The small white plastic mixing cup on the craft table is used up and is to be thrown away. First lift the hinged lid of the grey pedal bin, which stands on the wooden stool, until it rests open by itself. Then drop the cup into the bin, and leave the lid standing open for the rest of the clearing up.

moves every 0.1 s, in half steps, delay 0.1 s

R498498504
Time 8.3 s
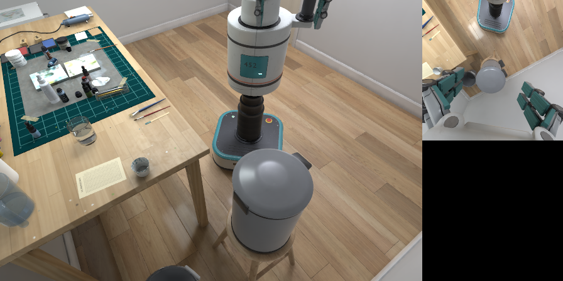C550 R542571397500600500598500479120e546478515

R496508500
R493522495497502501500
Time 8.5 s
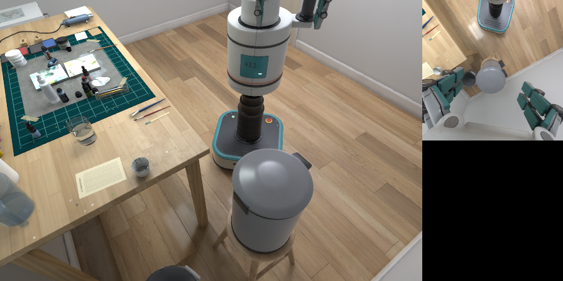C550 R541572397500600500598500479120e546478514

R492544488494506504500
R490564483491510505500
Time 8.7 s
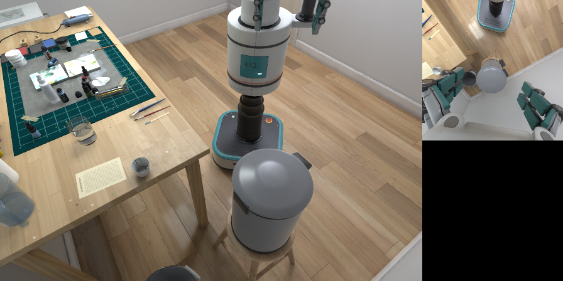C550 R541577396499600498597501477120e546478512

R494580478488512508500
R503590477485514509500
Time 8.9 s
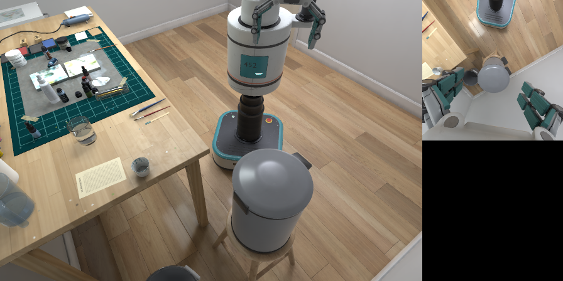C550 R540586393496600494596503472120e546479508

R513592479483518510500
R520592482482520512500
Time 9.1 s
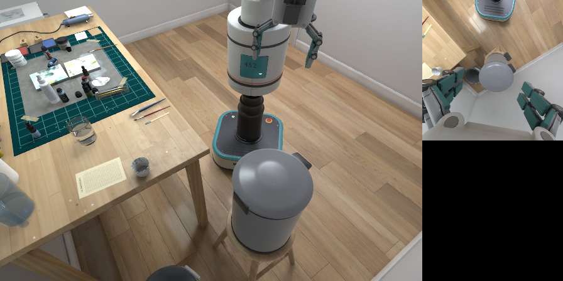C550 R541597390491599488594504465120e546480503

R529592486481522514500
R536590487479522515500
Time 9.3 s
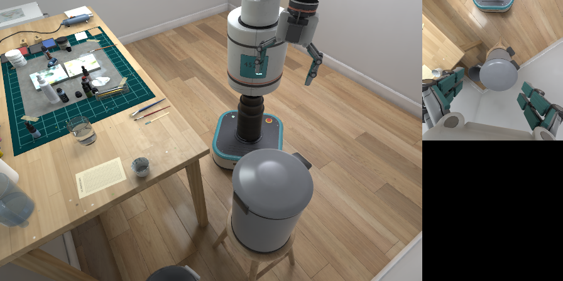C550 R545608388484597482590507457120e548482496

R541588489479522515500
R545586490479522513464
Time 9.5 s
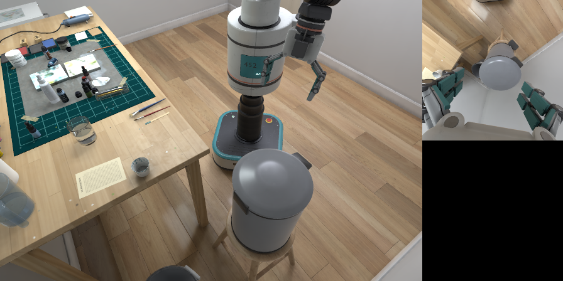C550 R549618387476594476585508448120e552485488

R548584489479522513500
R551584493479524513500
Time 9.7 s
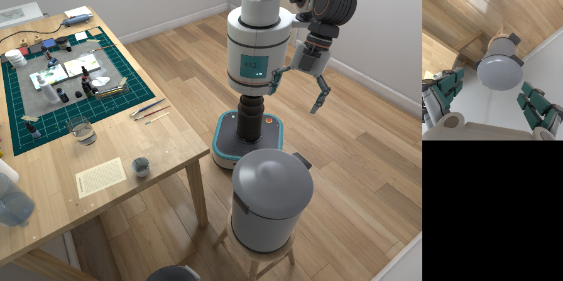C550 R555628385469590471580508441119e557490479

R552582493482522512500
R554580494482520512500
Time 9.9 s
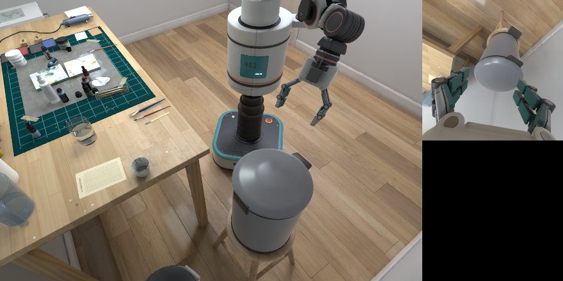C550 R561638384462586467574507433088e564496470

R556580495482520512500
R558580496485520511500
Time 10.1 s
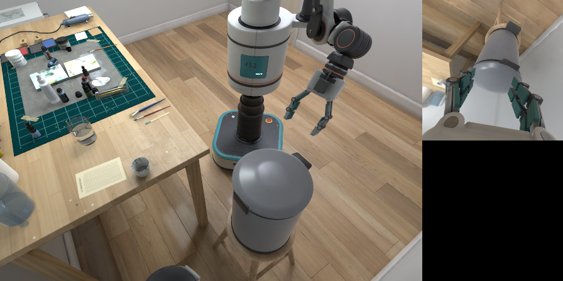C550 R567647383455581464568505427084e573505461

R558580496485518509500
R558578496485516509500
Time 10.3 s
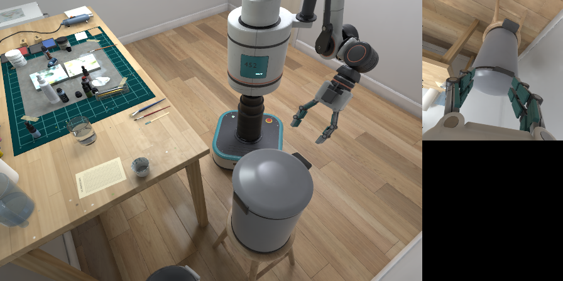C550 R574657383449577462563503422084e582516455

R554572496488514508500
R549564496491512505500
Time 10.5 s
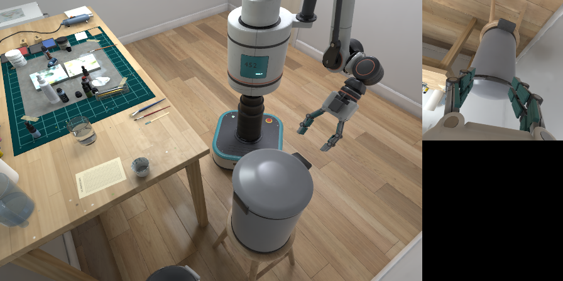C550 R580666382444573461558501419084e590526451

R538548498494508504500
R526532500497504503500
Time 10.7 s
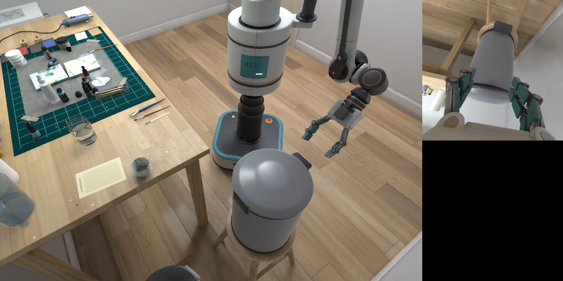C550 R585672382441571461555500417084e595533449

R514518502
hold
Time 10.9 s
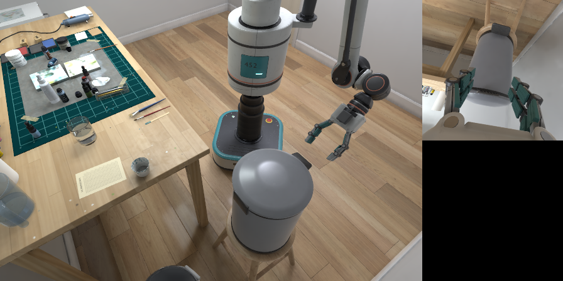C550 R587674382440570461554500416084e597536448

hold
hold
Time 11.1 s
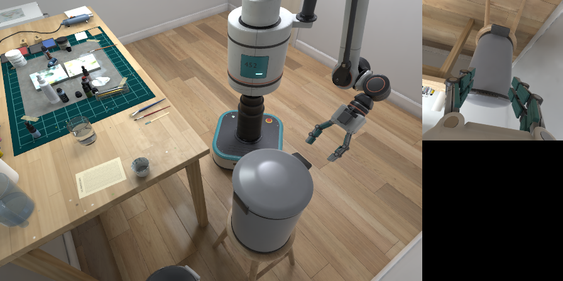C550 R587674382440570461555500416084e597536448

hold
hold
R497494501
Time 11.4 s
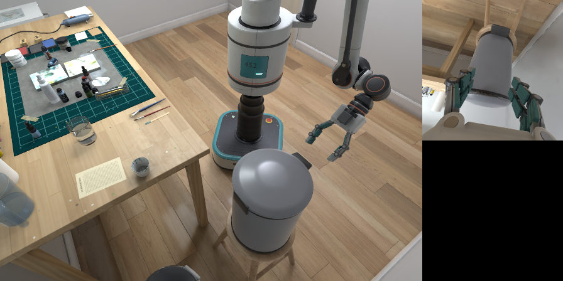C550 R587674382441571461555500416084e597536448

hold
hold
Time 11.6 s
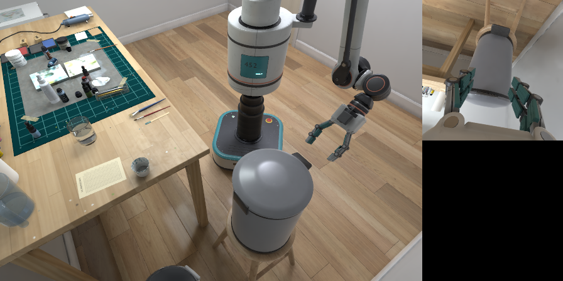C550 R587674382441571461555500416084e597536448

R497498501500500500460
R487506495500502500460
R476516486500502500460
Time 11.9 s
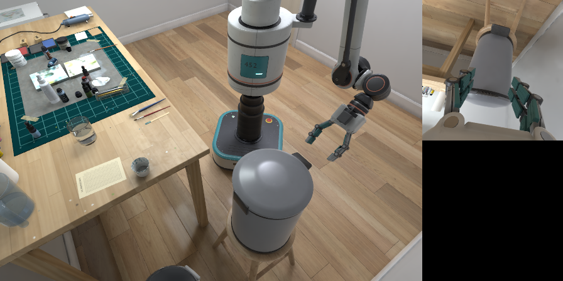C550 R586674381440571462554500416081e596537448

R468522478500500500460
R460522475498500499460
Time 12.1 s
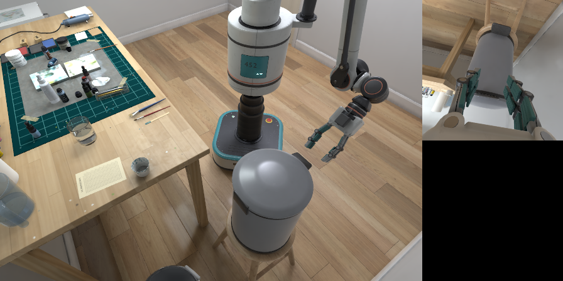C550 R583677379440571462554500416045e594539445

R460514477498500499460
R463506480500500500460
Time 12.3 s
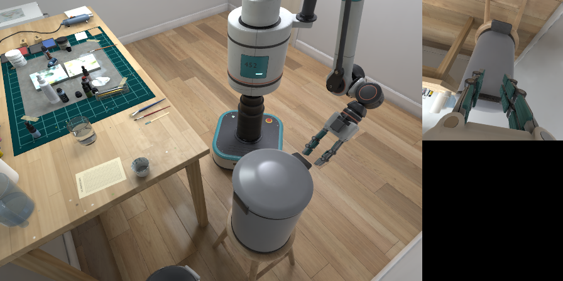C550 R579679376440571462554500416033e592541443

R468500483
R474492485
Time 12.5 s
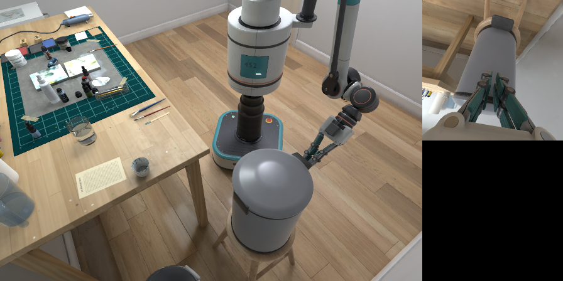C550 R575680374440571462554500416000e589542441

R483480493
R494468500
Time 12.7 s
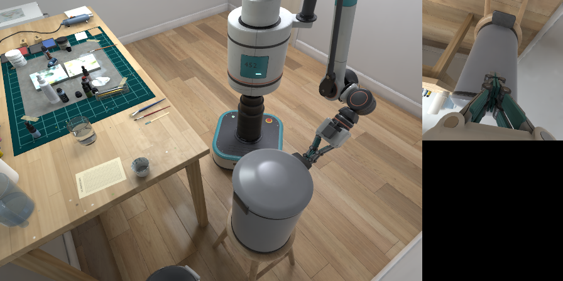C550 R572679372440571462554500416000e588540441

R497458501
R497448501
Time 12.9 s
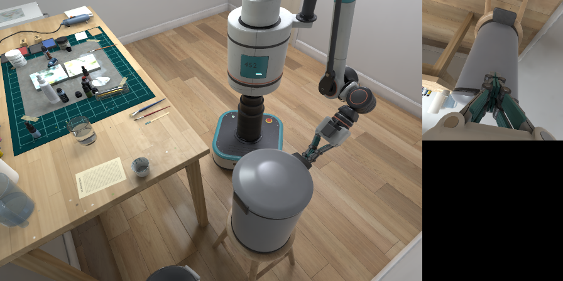C550 R572676372440571462554500416000e587537443

R494434498501500498500
R491420496502500494500
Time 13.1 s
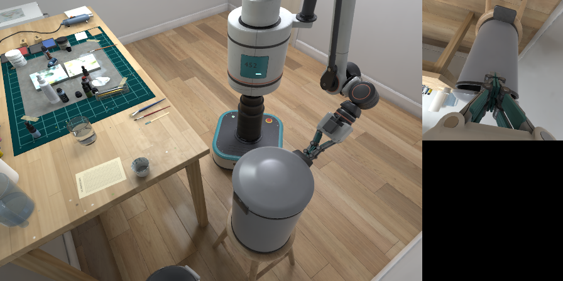C550 R572670372441571462554500416000e585530445

R483410493504500491500
R477406488507500488500
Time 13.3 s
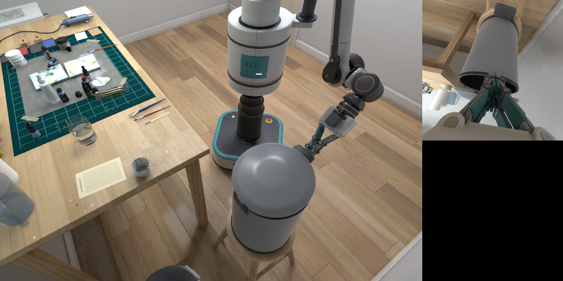C550 R571660371443573463554500416000e581521450

R469406485508500486500
R465408481507500488500
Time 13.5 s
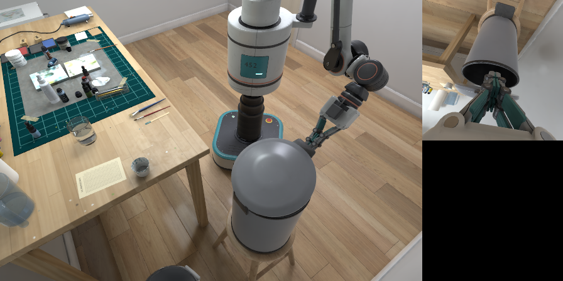C550 R568650369447577466554500416000e575512455

R460414477507500488500
R454418475508500486500
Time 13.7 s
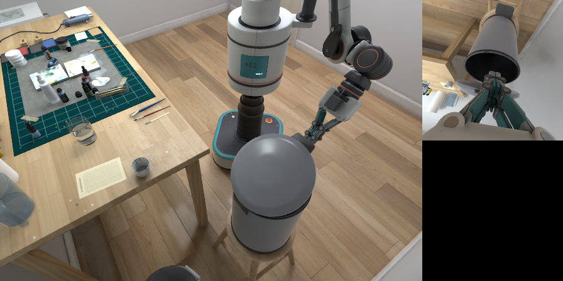C550 R564640367450581469553500416000e569505460

R448422470508500486500
R442426468505500487500
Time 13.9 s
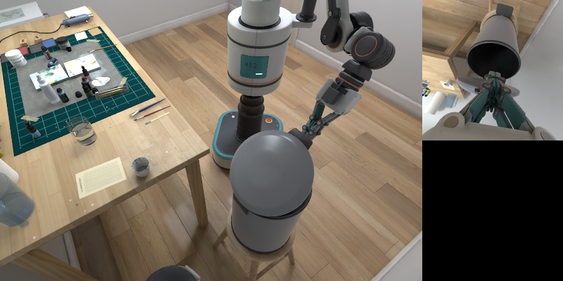C550 R559632364455585472553501415000e563501464

R439432464505500487500
R435438463507500488500
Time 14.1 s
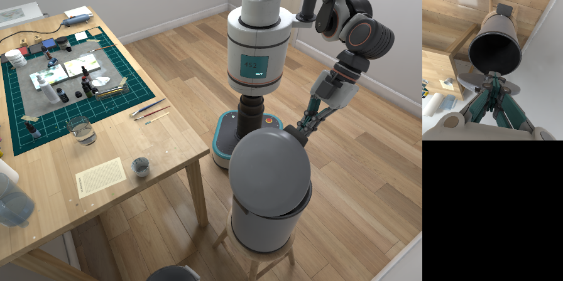C550 R553624360460588475553500415000e558498466

R431444459507500488500
R427450457507500488500
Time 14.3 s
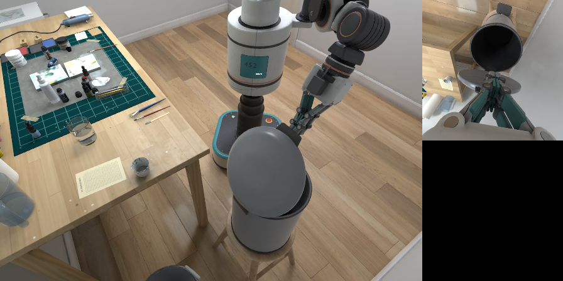C550 R546617355464591478553500415000e553497467

R425458456507500488500
R423464455507500488500
